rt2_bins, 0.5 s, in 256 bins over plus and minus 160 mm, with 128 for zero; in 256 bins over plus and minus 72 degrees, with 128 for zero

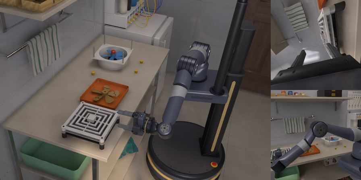R 476 529 126, 96 -27 -5, -5 0 -100, 76. Base. Camera 402 1614 1087, 1 -81 -58, -100 -6 7

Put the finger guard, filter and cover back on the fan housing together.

0 150 121 75 128 128 128 78 128 128 128
